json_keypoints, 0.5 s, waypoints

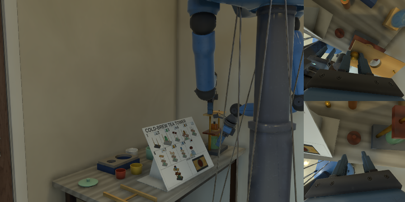R 348 -21 115, 36 26 -89, 80 -58 16, 44. L 502 -38 271, 0 0 -100, 83 -55 0, 25. Base. Camera -1050 735 531, 96 -24 -11, -25 -97 0
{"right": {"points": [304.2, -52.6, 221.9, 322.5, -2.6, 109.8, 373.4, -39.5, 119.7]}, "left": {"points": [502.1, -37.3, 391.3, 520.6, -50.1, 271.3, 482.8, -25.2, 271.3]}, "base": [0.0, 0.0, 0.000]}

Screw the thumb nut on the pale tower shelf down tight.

{"right": {"points": [304.5, -52.7, 221.8, 322.7, -2.6, 109.6, 373.7, -39.5, 119.5]}, "left": {"points": [503.4, -38.7, 391.0, 499.4, -55.1, 271.0, 505.7, -22.0, 271.0]}, "base": [0.0, -0.1, 0.000]}
